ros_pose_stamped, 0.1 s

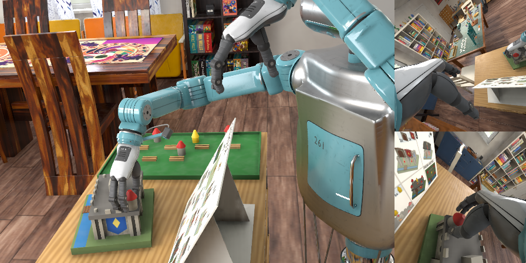R 602 -202 120, 1 1 -100, 76 65 1, 45, tips 16 17 124, 24 77 126, 6 77 125. L 433 99 475, 0 0 -100, -100 0 0, 96, tips 15 12 123, 21 -106 124, 4 -106 125. Base. Camera 859 812 734, -38 -84 -40, -89 44 -8
right_pose: {position: {x: 0.6024, y: -0.2023, z: 0.1200}, orientation: {x: 0.420, y: 0.908, z: 0.005, w: 0.004}}
right_gripper: {position: 0.0451}
right_thumb: {thumb_x: 0.0155, thumb_y: 0.0170, thumb_z: 0.1242}
right_index: {index_x: 0.0235, index_y: 0.0771, index_z: 0.1259}
right_middle: {middle_x: 0.0062, middle_y: 0.0770, middle_z: 0.1252}
left_pose: {position: {x: 0.4333, y: 0.0988, z: 0.4746}, orientation: {x: 0.707, y: -0.707, z: -0.001, w: 0.000}}
left_gripper: {position: 0.0960}
left_thumb: {thumb_x: 0.0152, thumb_y: 0.0120, thumb_z: 0.1231}
left_index: {index_x: 0.0212, index_y: -0.1057, index_z: 0.1242}
left_middle: {middle_x: 0.0041, middle_y: -0.1062, middle_z: 0.1253}
base: {forward: 0.0000, left: 0.0000, turn_left: 0.000}

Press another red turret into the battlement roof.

right_pose: {position: {x: 0.6017, y: -0.2039, z: 0.1343}, orientation: {x: 0.418, y: 0.909, z: 0.005, w: 0.004}}
right_gripper: {position: 0.0476}
right_thumb: {thumb_x: 0.0150, thumb_y: 0.0156, thumb_z: 0.1238}
right_index: {index_x: 0.0234, index_y: 0.0779, index_z: 0.1259}
right_middle: {middle_x: 0.0062, middle_y: 0.0780, middle_z: 0.1251}
left_pose: {position: {x: 0.4334, y: 0.0986, z: 0.4745}, orientation: {x: 0.707, y: -0.707, z: -0.001, w: 0.000}}
base: {forward: -0.0001, left: -0.0002, turn_left: 0.000}
